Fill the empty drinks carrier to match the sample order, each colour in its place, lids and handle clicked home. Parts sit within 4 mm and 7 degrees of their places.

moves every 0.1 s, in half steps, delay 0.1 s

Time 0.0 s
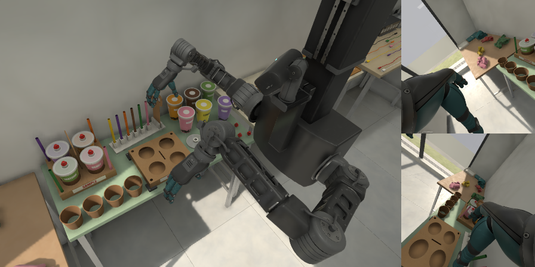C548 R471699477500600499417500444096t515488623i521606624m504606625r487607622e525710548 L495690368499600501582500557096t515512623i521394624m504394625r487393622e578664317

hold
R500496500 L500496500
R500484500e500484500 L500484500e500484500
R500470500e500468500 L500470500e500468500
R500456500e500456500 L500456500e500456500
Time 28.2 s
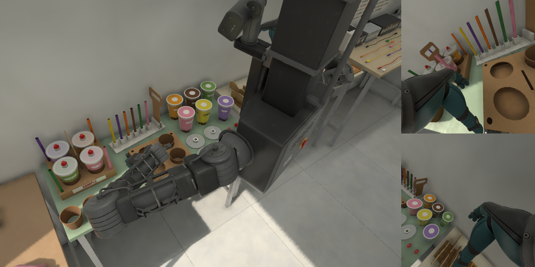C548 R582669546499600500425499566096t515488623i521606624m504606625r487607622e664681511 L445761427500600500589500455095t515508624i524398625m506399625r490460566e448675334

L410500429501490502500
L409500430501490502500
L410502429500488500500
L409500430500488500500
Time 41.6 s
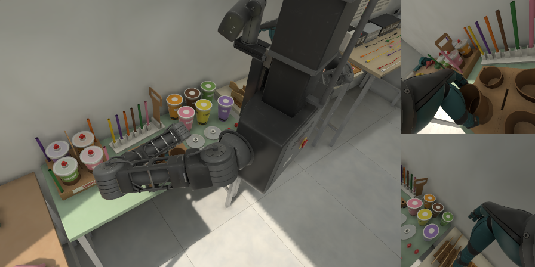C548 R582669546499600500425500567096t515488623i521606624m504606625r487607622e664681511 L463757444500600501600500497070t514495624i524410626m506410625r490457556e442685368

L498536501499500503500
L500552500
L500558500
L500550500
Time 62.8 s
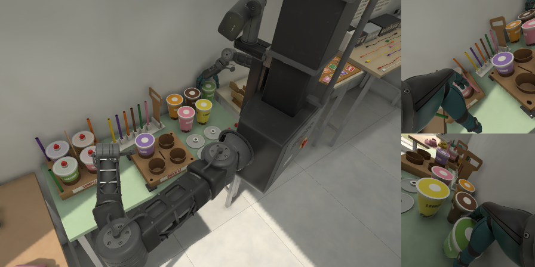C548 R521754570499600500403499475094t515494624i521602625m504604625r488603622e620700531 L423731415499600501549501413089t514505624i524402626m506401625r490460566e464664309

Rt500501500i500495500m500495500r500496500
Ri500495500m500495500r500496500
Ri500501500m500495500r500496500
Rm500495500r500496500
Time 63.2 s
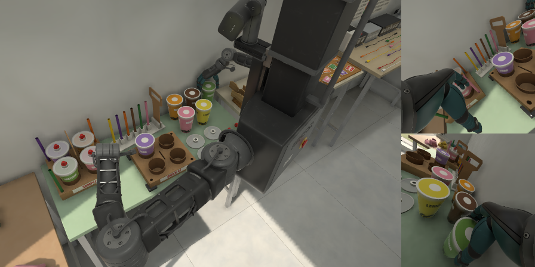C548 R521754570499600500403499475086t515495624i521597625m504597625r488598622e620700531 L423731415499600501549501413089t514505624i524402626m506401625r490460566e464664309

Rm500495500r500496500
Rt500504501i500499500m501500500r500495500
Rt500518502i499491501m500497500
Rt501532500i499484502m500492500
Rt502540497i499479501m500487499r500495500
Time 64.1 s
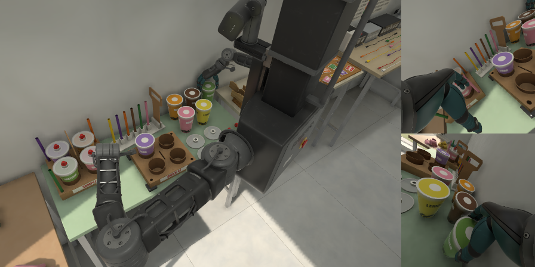C548 R521754570499600500403499475080t516500625i521596626m503595625r487592622e620700531 L424731415499600501549501413089t514505624i524402626m506401625r490460566e464664309

R498484501e503488505
hold
R499490503t499537496i499479501
R501492502
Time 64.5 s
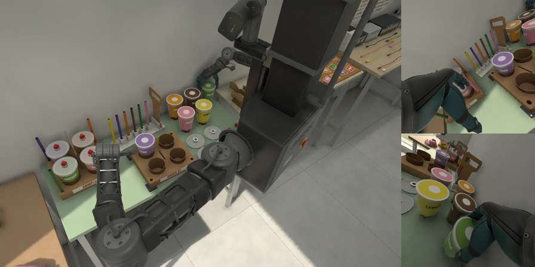C548 R521753570499600500403499475080t516500625i521596626m503595625r487592622e621699532 L423731415499600501549501413089t514505624i524402626m506401625r490460566e464664309

hold
R499490503
R498474501
R498450501
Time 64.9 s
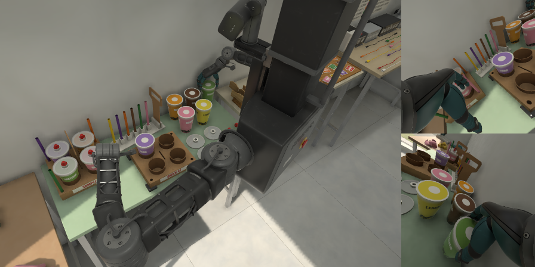C548 R521751570499600499403499475080t516501624i521595626m503595625r487592622e621698532 L423731415499600501549501413089t514505624i524402626m506401625r490460566e464664309

R498420501t499537497r502493500
R498396501
R496384497
R496384493
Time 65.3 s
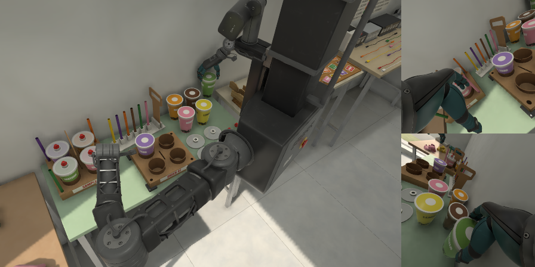C548 R521735570499600500403499475080t515500624i522595626m504595625r488592621e622694533 L424731415499600501549501413089t514505624i524402626m506401625r490460566e464664309

R495390473
R493398454498500501500
R491422428
R489446407e521480501
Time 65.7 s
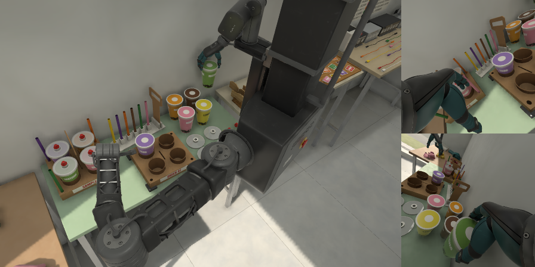C548 R521713563499600500403499475080t515500624i522595626m504595625r488592621e623688536 L424731415499600501549501413089t514505624i524402626m506401625r490460566e464664309

R489476394e528484497
R488496387
R486510388
R486514388
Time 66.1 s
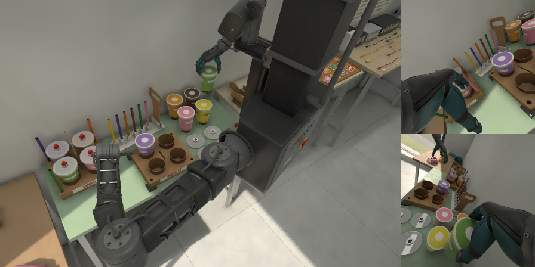C548 R519709541499600500403499475080t515500624i522595626m504595625r488592621e628685535 L424731415499600501549501413089t514505624i524402626m506401625r490460566e464664309

R489516389
R486516388
R483518390
R476518391
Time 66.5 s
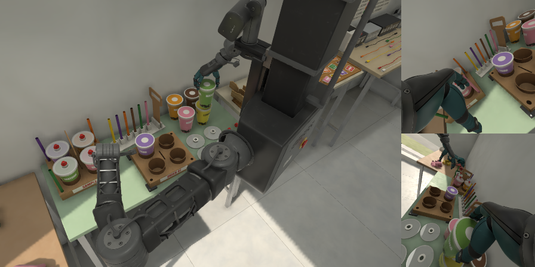C548 R517713518499600500403499475080t515500624i522595626m504595625r488592621e629687534 L424731415499600501549501413089t514505624i524402626m506401625r490460566e464664309

R468518393
R460518395
R453518398
R447518404
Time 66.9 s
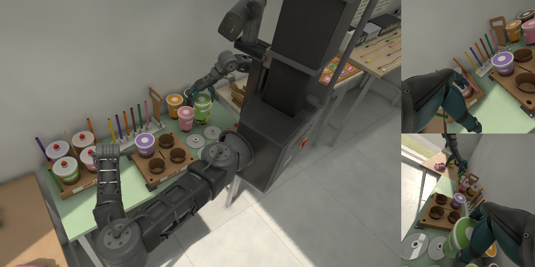C548 R511718496499600500403499475080t515500624i522595626m504595625r488592621e618696534 L424731415499600501549501413089t514505624i524402626m506401625r490460566e464664309

R438518408
R429518413
R425518417
R421518419
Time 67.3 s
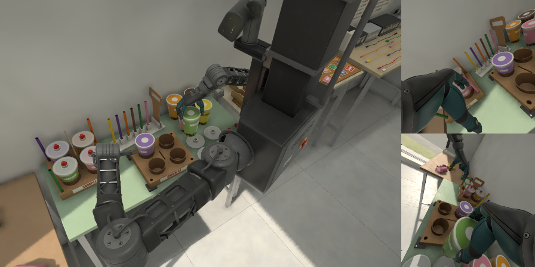C548 R498722477499600500403499475080t515500624i522595626m504595625r488592621e597706530 L424731415499600500549501413089t514505624i524402626m506401625r490460566e464664309

R422518421
R420518422
R420518422
R420518422
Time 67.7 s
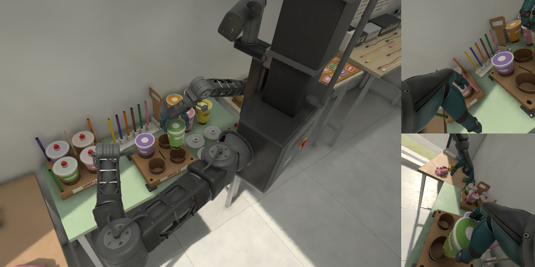C548 R482726460499600500403499475080t515500624i522595626m504595625r488592621e576712520 L424731415499600500549501413089t514505624i524402626m506401625r490460566e464664309

R421518423
R426516428
R442512442
R459508458
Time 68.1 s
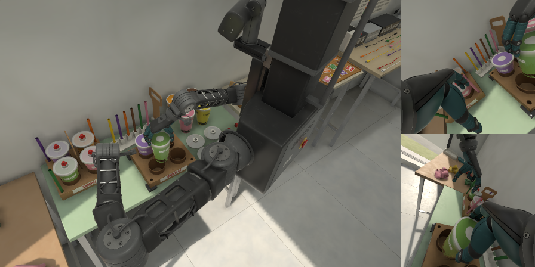C548 R466730444499600500403499475080t515500624i522595626m504595625r488592621e559713508 L423731415499600500549501413089t514505624i524402626m506401625r490460566e464664309

R477504480
hold
hold
hold
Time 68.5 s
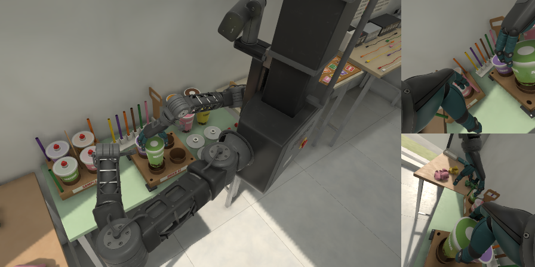C548 R462731440498600500403498475080t515500624i522595626m504595625r488592621e553713503 L424731415499600501549501413089t514505624i524402626m506401625r490460566e464664309

hold
hold
R500510500
R502526499502500499500e507504501
R502542499e512508501
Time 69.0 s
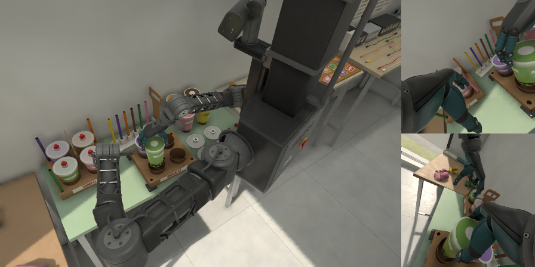C548 R462732440498600500403498475080t515500624i522595626m504595625r488592621e554713503 L423731415499600501549501413089t514505624i524402626m506401625r490460566e464664309

R500548500e513512498
R500552500e515516495
R499550498e513516495
R499542498
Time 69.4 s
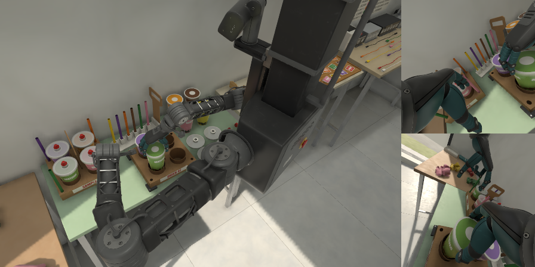C548 R462742440499600501403499475080t515500624i522595626m504595625r488592621e557716502 L424731415499600501549501413089t514505624i524402626m506401625r490460566e464664309

R498534501
R498516501
hold
hold
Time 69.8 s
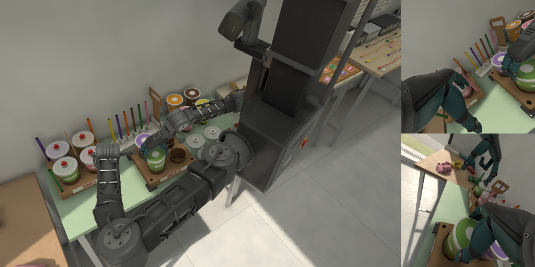C548 R462749439499600501403499475080t515500624i522595626m504595625r488592621e558718501 L424731415499600501549501413089t514505624i524402626m506401625r490460566e464664309

hold
R500502500
R499508498
R499512498
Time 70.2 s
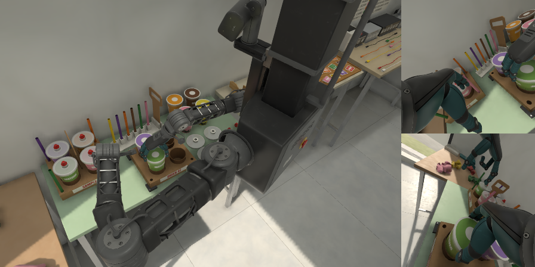C548 R462750439499600501403499475080t515500624i522595626m504595625r488592621e558718501 L424731415499600501549501413089t514505624i524402626m506401625r490460566e464664309

R499510498t501536497i497480501m501486500
hold
R500504500t500528499i498485501m501490500r501495500
Rt500509501i500495501m500497500r500498500
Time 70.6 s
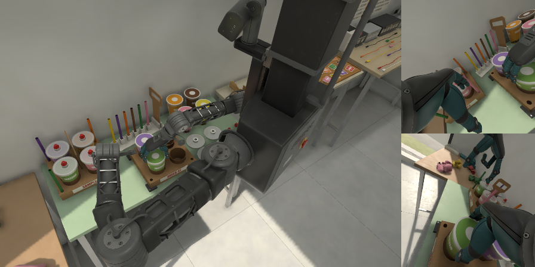C548 R462752439498600501403498475080t515500624i521595626m504595625r488592621e559719501 L423731415499600501549501413089t514505624i524402626m506401625r490460566e464664309

Rt500499500i501501500m500501500r500501500
Rt500498500i501503500m500504500r500504500
Rt500497500i500504500m500506500r500506500
Rt500489499i500506500m500510500r500511500
Rt500489498i499507499
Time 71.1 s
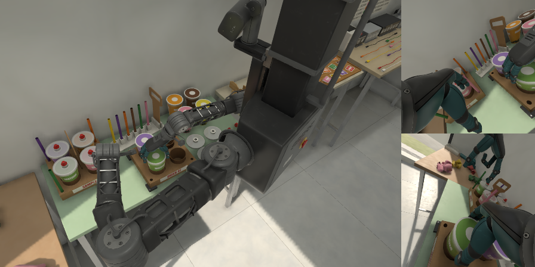C548 R462752439498600501403499475088t515496624i522599626m504599625r488595622e559719501 L424731415499600501549501413089t514505624i524402626m506401625r490460566e464664309

Rt500494499r500507500
Rt500501500r500504500
Rt500502501
hold
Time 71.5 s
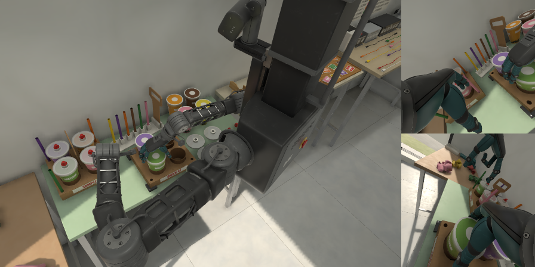C548 R462752439498600501403499475096t515486622i521604625m504606625r488606622e559719501 L423731415499600501549501413089t514505624i524402626m506401625r490460566e464664309

hold
R498478501
R503458505
R519452529
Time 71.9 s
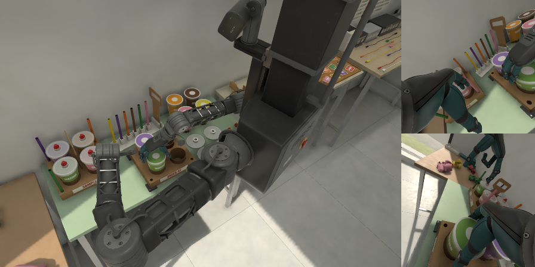C548 R462751439499600501403499475096t515488623i521604625m504606625r488607622e559718501 L424731415499600501549501413089t514505624i524402626m506401625r490460566e464664309

R540464558
R557480581
R563492589
R564498591e583486563
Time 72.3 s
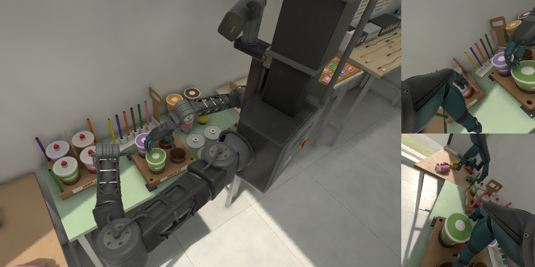C548 R469743449498600501403498475096t515488623i521604625m504606625r488607622e565717509 L423731415499600501549501413089t514505624i524402626m506401625r490460566e464664309

R565498593
R558498598
R550500600
R539498604
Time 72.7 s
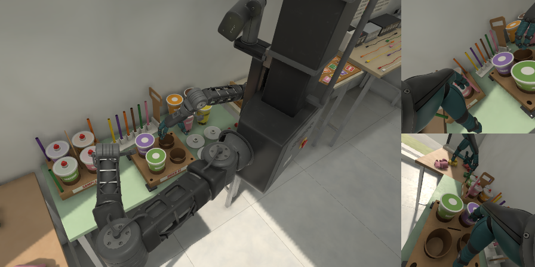C548 R481743469498600501403498475096t515488623i521604625m504606625r488607622e583714522 L423731415499600501549501413089t514505624i524402626m506401625r490460566e464664309

R527498607
R514498612
R503498613
R491498612
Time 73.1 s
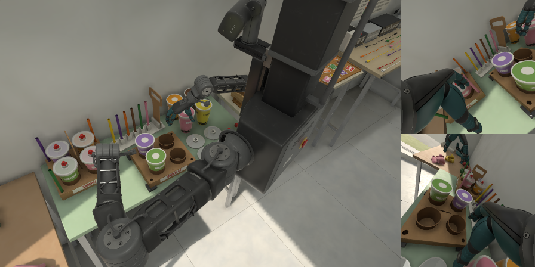C548 R487743491499600500403499475096t515488623i521604625m504606625r488607622e596707529 L424731415499600501549501413089t514505624i524402626m506401625r490460566e464664309

R480498611
R473498610
R469498607
R468498606
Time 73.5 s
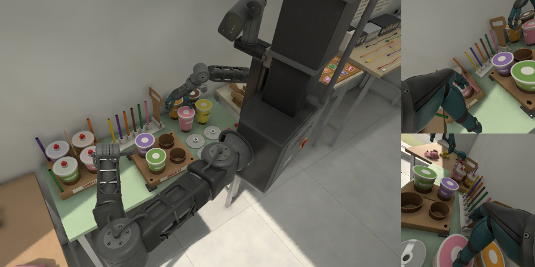C548 R483743514499600500403499475096t515488623i521604625m504606625r488607622e597703532 L423731415499600501549501413089t514505624i524402626m506401625r490460566e464664309

R470498600
R476500581
R483500556
R491500527
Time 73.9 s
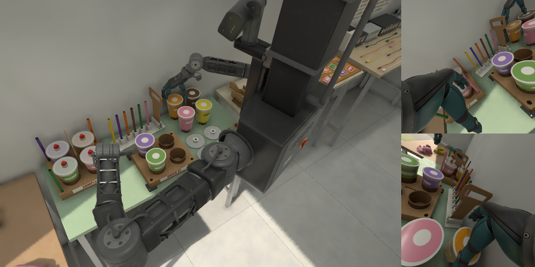C548 R477742534499600500403499474096t515488623i521604625m504606625r488607622e590701532 L423731415499600501549501413089t514505624i524402626m506401625r490460566e464664309

R497500508
hold
hold
R500514500
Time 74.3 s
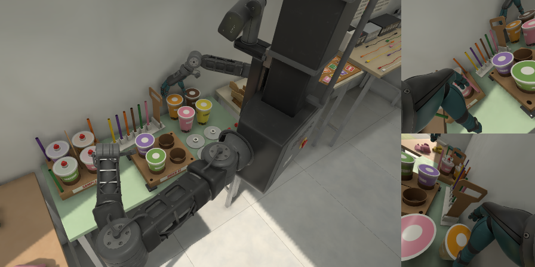C548 R475742537499600500403499474096t515488623i521604625m504606625r488607622e588700532 L423731415499600501549501413089t514505624i524402626m506401625r490460566e464664309

R502528499
R502540499e503508496
R502542499e502508495
R500536500e500508496
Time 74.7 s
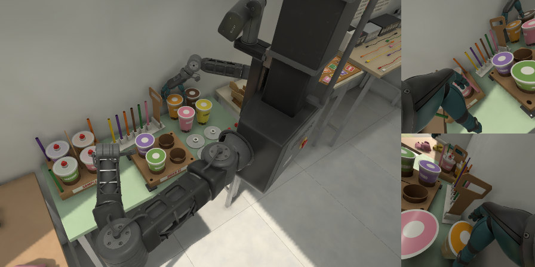C548 R475748537499600500403499475096t515488623i521604625m504606625r488607622e588701531 L423731415499600501549501413089t514505624i524402626m506401625r490460566e464664309

R500528500
R500516500
hold
hold
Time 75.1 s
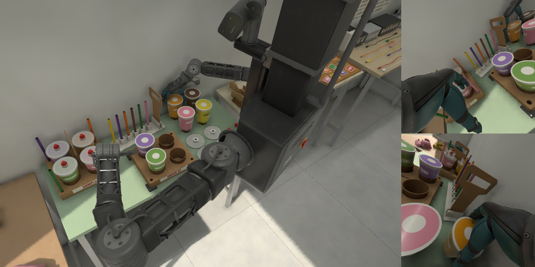C548 R475753537499600500403499475096t515488623i521604625m504606625r488607622e588703531 L423731415499600501549501413089t514505624i524402626m506401625r490460566e464664309

Rt500506502i500495501m500495500r500495500
Ri500495501
Rt500506501i500501500m500495500r500495500
R502502499t500501500m500495500r500495500
Rm500495500r500495500
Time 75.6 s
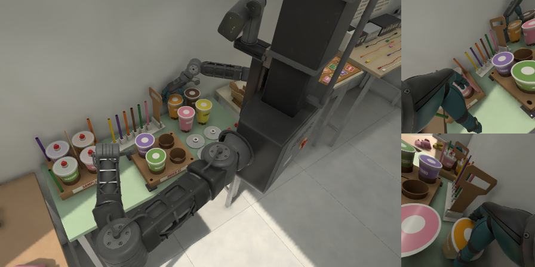C548 R475753537499600500403499475094t515491624i521600626m504602625r488602622e588703530 L423731415499600501549501413089t514505624i524402626m506401625r490460566e464664309

Rm500495500r500495500
Rt500499500m500495500r500495500
Rm500495500r500495500
Rm500495500r500495500
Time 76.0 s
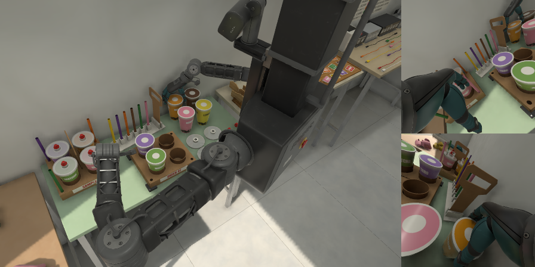C548 R475753537499600500403499475092t515491624i521602625m504595625r488595622e588703530 L423731415499600501549501413089t514505624i524402626m506401625r490460566e464664309

Rt500509502i500498501m500498500r500501500
Rt500524503i500490502m500495500
Rt501537502i500482504m501490500
Rt501537500i500482503m501486499
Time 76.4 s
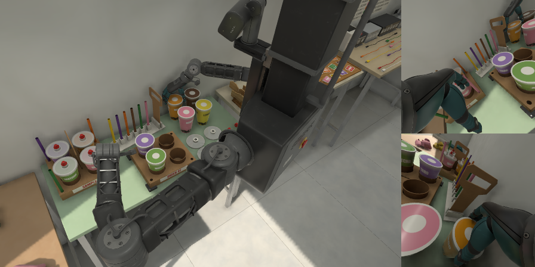C548 R476753537499600500403499475085t515497625i521599626m504595625r488594622e588703530 L424731415499600501549501413089t514505624i524402626m506401625r490460566e464664309

Ri499481502m501483498r500499500
R500500500i499480503
R500492500
R500486500t500534499
R498486501
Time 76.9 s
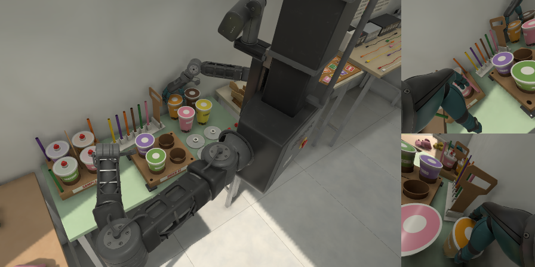C548 R476753537499600500403499475083t516499625i522599626m504595625r488594622e588703531 L424731415499600501549501413089t514505624i524402626m506401625r490460566e464664309

hold
hold
hold
R498474501
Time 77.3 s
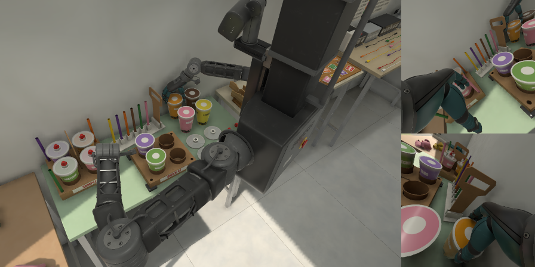C548 R476752537499600500403499475083t516499625i522599626m504595625r488594622e588702531 L424731415499600501549501413089t514505624i524402626m506401625r490460566e464664309

R498450501
R496416502
R498398501
R501386493
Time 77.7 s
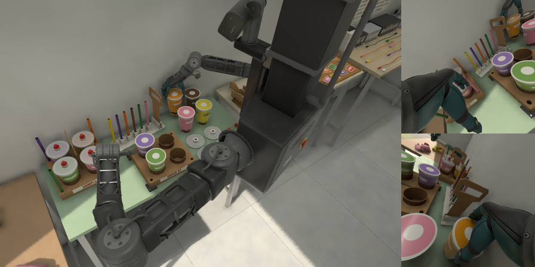C548 R476740537499600500403499475082t516499625i522599626m504595625r488594622e589700532 L424731415499600501549501413089t514505624i524402626m506401625r490460566e464664309

R507388483
R518394469500502500500
R524402454498506501500
R532414439498508501500e525472514
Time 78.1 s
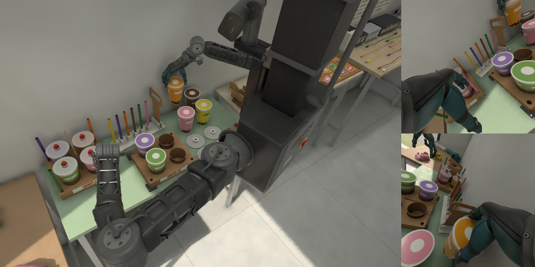C548 R478718532499600501403499476082t515499625i522599626m504595625r488594622e590693536 L423731415499600501549501413089t514505624i524402626m506401625r490460566e464664309

R534422429498508501500e522474512
R524424423500506500500t500533499i498480502r501494500e506478508
R505424421498506501500e482480505
R484422423497508499500e453476501
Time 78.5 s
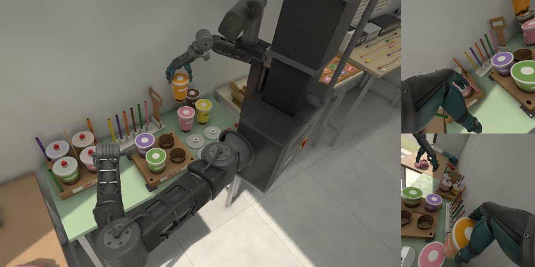C548 R485703518498600501402498481082t515498625i521597627m504594625r488592622e594688538 L424731415500600501549501413089t514505624i524402626m506401625r490460566e464664309

R465426426497508499500i498484502r500501500e434472498
R450436427498508501500
R441456427498508501500
R448500428500508500500m501484499r500495500
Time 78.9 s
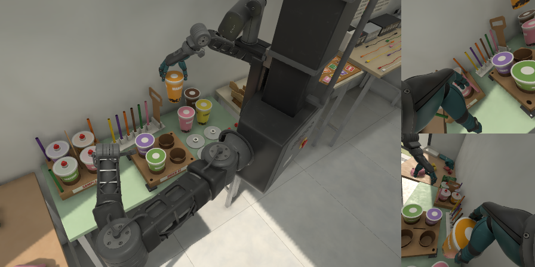C548 R478689502498600499401498487082t515499625i521597627m504594625r488593622e581683537 L424731415499600501549501413089t514505624i524402626m506401625r490460566e464664309

R461546432500510500500
R478584444498510501500r501497500
R491596455498508501500r501500500
R496600462500506500500
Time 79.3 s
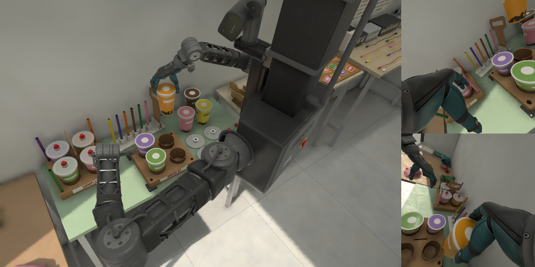C548 R471700489498600498400498494082t516499625i521597626m504594626r488592621e571686533 L424731415499600501549501413089t514505624i524402626m506401625r490460566e464664309

R495602464500506500500r500498500
R495602464501506502500t499533500r500496501
R498596465501506502500e506542481
R499574471500504500500e504530485
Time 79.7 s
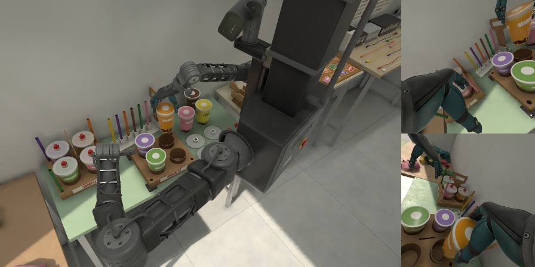C548 R470721481497600499400497499082t515499625i521597626m504594626r488592622e573697529 L424731415499600501549501413089t514505624i524402626m506401625r490460566e464664309

R497550481498504501500e501522488
R497524490
hold
hold
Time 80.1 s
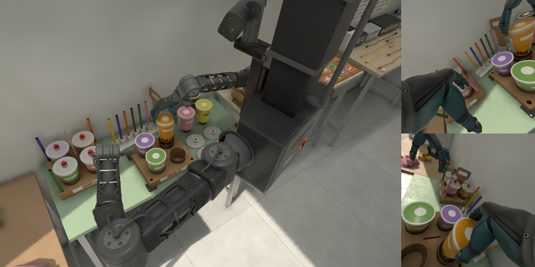C548 R470731478497600498400497501082t515498625i521597627m504594626r487592622e573702526 L424731415499600501549501413089t514505624i524402626m506401625r490460566e464664309

R499496503
hold
hold
hold
R499496503
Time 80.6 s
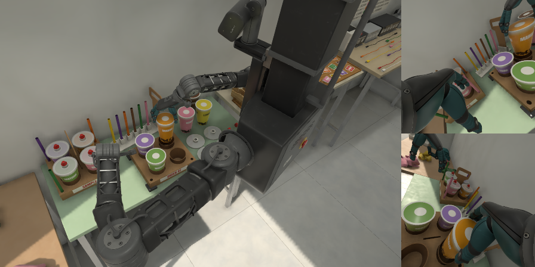C548 R470731478497600498400497501082t515498625i521597627m504594626r487592622e573702526 L424731415499600501549501413089t514505624i524402626m506401625r490460566e464664309

hold
hold
hold
R499510498504500500500
